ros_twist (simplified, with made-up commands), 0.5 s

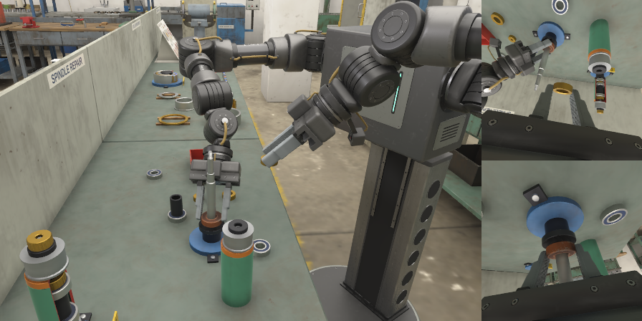R 592 -14 892, 42 53 -74, -77 63 1, 45. L 538 112 1078, 55 -45 -71, 63 78 0, 30. Base. Camera 909 569 1353, -50 -75 -44, -84 55 2

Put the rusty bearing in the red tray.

right_twist: {linear: {x: 0.004, y: -0.001, z: 0.003}, angular: {x: 0.18, y: 0.04, z: 0.00}}
right_gripper: {position: 0.036}
left_twist: {linear: {x: 0.000, y: 0.000, z: 0.000}, angular: {x: 0.00, y: 0.00, z: 0.00}}
left_gripper: {position: 0.000}
cmd_vel: {linear: {x: 0.000, y: 0.000}, angular: {z: 0.000}}
